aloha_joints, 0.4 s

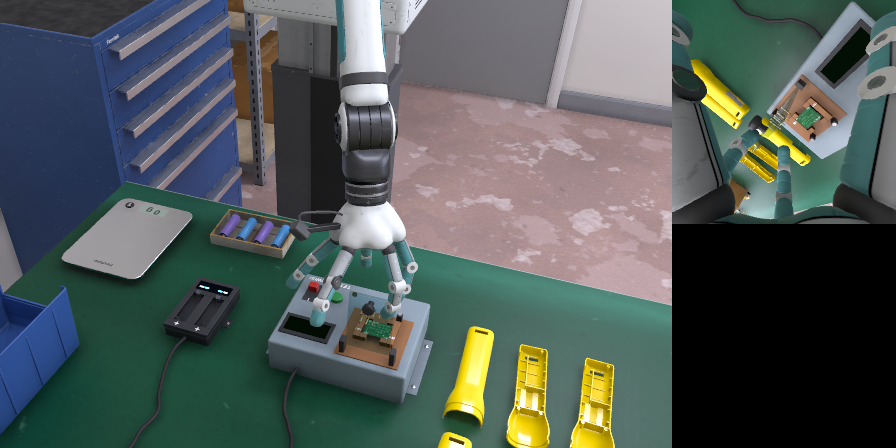R joints -28 56 89 0 15 -135, 644 306 160, 29 15 -95, -92 32 -23, 158, tips 0 -119 127, 112 -37 130, 68 93 130, -24 33 147, -39 -13 147. Torso joints 833. Camera 1350 486 840, -76 -25 -60, -33 94 2
[-0.481, 0.986, 1.561, 0.004, 0.259, -2.356, 1.00, 0.000, -0.119, 0.127, 0.112, -0.037, 0.130, 0.068, 0.093, 0.130, -0.024, 0.033, 0.147, -0.039, -0.013, 0.147, 0.833]

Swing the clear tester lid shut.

[-0.520, 0.958, 1.660, -0.005, 0.260, -2.307, 1.00, 0.000, -0.119, 0.127, 0.112, -0.037, 0.130, 0.069, 0.095, 0.130, -0.024, 0.033, 0.147, -0.039, -0.011, 0.145, 0.833]
